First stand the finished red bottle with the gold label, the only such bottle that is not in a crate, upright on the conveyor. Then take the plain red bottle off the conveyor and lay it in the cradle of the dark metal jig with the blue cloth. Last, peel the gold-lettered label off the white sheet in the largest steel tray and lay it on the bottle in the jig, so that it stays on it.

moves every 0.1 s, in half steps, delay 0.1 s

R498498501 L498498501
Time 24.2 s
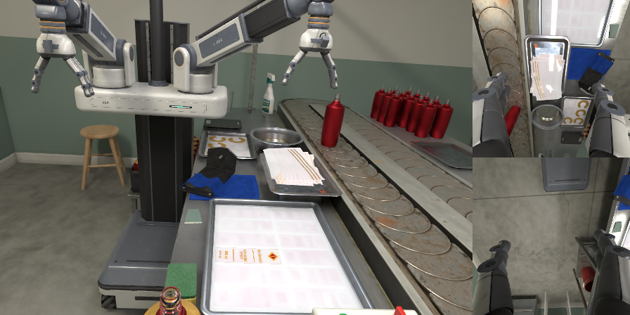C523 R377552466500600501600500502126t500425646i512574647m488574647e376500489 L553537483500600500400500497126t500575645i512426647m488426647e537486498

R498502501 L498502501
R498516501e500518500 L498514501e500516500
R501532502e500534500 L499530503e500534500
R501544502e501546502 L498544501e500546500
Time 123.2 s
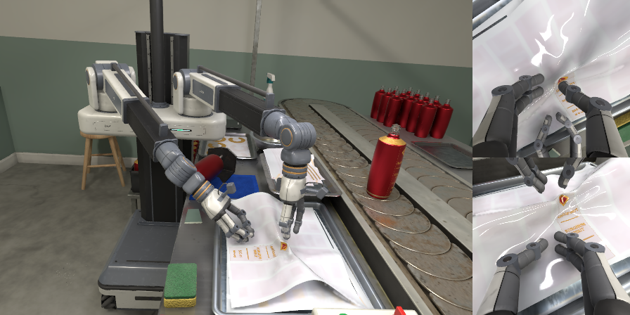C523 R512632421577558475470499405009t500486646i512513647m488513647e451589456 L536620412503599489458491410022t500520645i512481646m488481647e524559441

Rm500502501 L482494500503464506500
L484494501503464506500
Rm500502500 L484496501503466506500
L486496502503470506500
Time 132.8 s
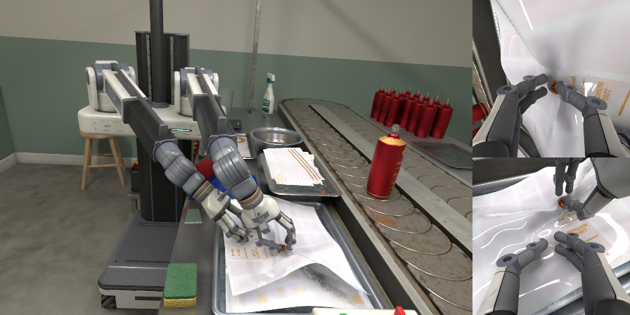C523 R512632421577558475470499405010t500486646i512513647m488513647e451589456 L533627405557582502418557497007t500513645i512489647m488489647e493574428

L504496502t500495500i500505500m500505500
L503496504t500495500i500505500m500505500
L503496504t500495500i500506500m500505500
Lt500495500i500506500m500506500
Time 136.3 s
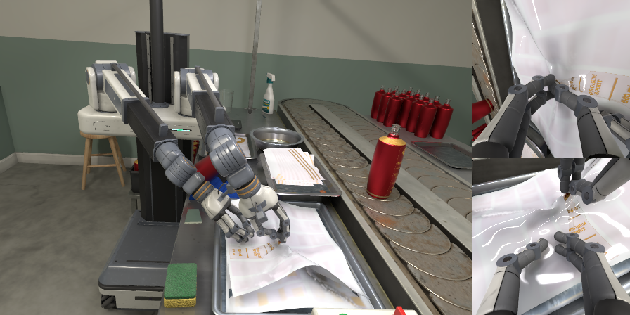C523 R512632421577558475470499405010t500486646i512513647m488513647e451589456 L530620406557582502418557497000t500503645i512498647m488504644e491568429

hold
hold
hold
Rm500503500
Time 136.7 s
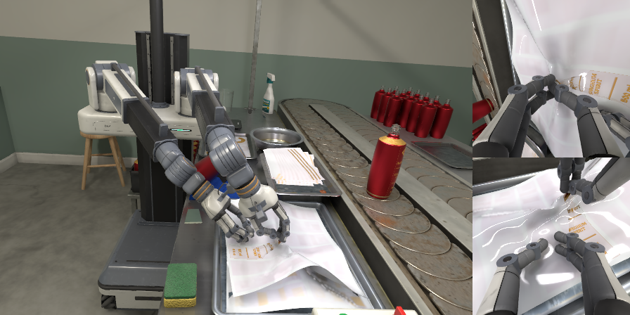C523 R512632421577558475470499405010t500486646i512513647m488513647e451589456 L530620406557582502418557497000t500503645i512498647m488504644e491568429

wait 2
Rm500502501
hold
Rm500502502 L496494500
L487480500500500504500
Rm500502502 L479468501498500508500
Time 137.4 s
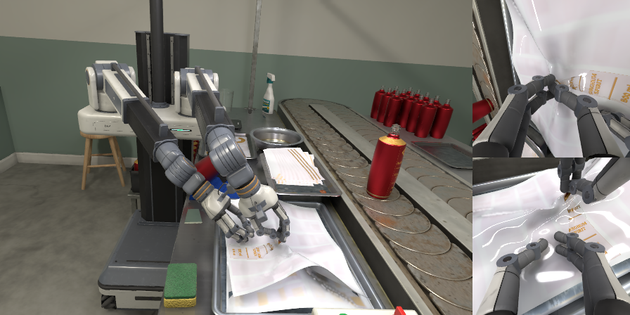C523 R512632421577558475470499405010t500486646i512513647m488513646e451589456 L530619406557582502418557497000t500503645i512498647m488504644e490566429

L476464499499500511500
L476464499499500511500
L475462500499500511500
Rm500502501 L474462502501500512500
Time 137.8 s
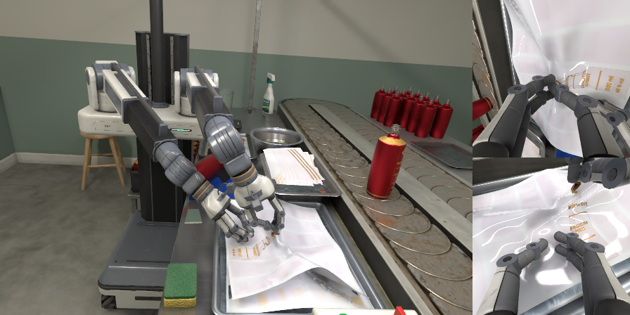C523 R512632421577558475470499405010t500486646i512513647m488513647e451589456 L525612405551586501414551497000t500503645i512498647m488504644e489558429

L472458501501500512500
L470456500500500513500
L469454499499500515500
L468454501499500515500
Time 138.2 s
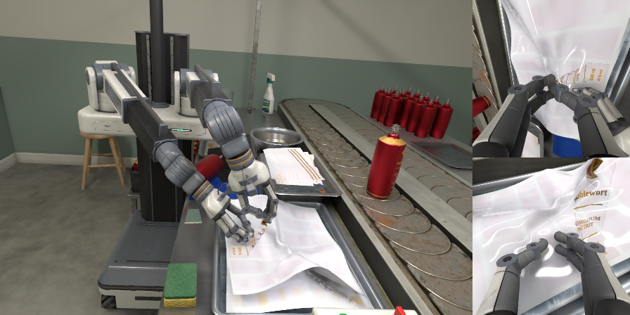C523 R512632421577558475470499405010t500486646i512513647m488513647e451589456 L519604405543590501410543497000t500503645i512498647m488504644e488548429

L468452501500500513500
L467452503500500513500
L469450504501500516500
L469448507500500518500
